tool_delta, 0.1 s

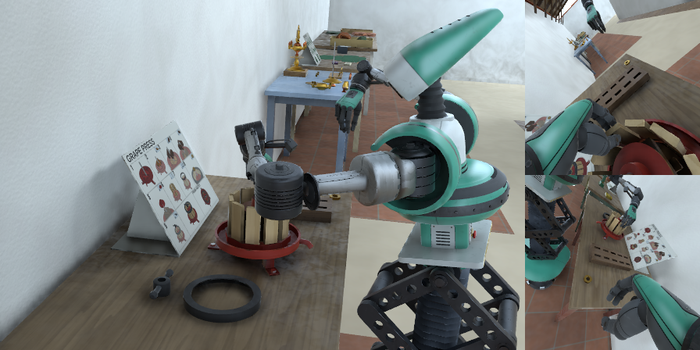R 332 486 2016, 0 100 1, -63 1 -77, 28, tips 15 26 125, 23 69 125, 6 68 125, -10 40 66, -21 39 60. L 23 547 1489, 0 100 4, -24 3 -97, 7, tips 16 -39 125, 21 -62 126, 4 -61 126, -10 -40 67, -22 -39 60. Base. Camera 697, 1 32 95, 100 -4 0

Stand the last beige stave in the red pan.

R500500500500500500501t500500500i500500500r500501500l500500499 L500500501500500500493t499497499i500505499m500504498r500499500l500500500 B500500500
